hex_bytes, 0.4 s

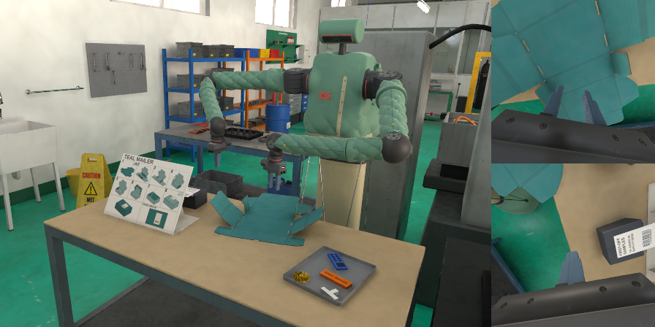R -137 562 1848, -1 100 0, -55 -1 -84, 0. L 142 591 1612, 0 100 -1, -60 1 80, 37. Base. Camera 745, 1 29 96, 100 -2 0

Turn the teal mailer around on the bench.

7FE80E808800800800FFFA22C1D8D38047E62718DF7FD7FF7FC
